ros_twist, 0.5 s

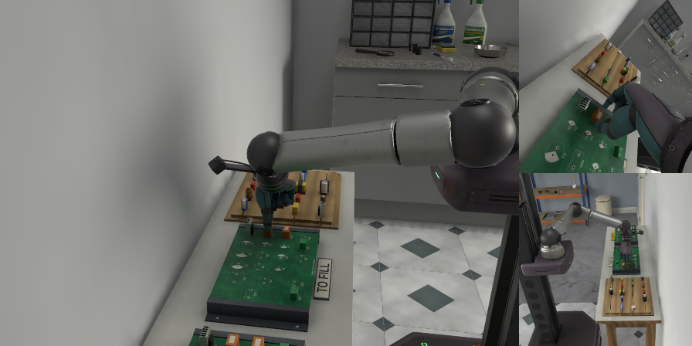R 496 119 45, -2 -5 -100, 4 -100 4, 17, tips 15 25 124, 15 69 125, 7 44 68, -10 41 60, -21 40 54. Base. Camera 347 1111 586, 15 -91 -39, -99 -17 -1

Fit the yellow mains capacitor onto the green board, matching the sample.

twist: {linear: {x: -0.020, y: -0.059, z: 0.019}, angular: {x: 0.01, y: -0.01, z: 0.69}}
gripper: {position: 0.008}
thumb: {thumb_x: 0.001, thumb_y: 0.012, thumb_z: -0.001}
index: {index_x: 0.002, index_y: -0.011, index_z: -0.001}
middle: {middle_x: -0.001, middle_y: 0.000, middle_z: 0.005}
ring: {ring_x: 0.000, ring_y: 0.000, ring_z: 0.002}
little: {little_x: 0.000, little_y: 0.000, little_z: 0.002}
cmd_vel: {linear: {x: 0.000, y: 0.000}, angular: {z: 0.000}}
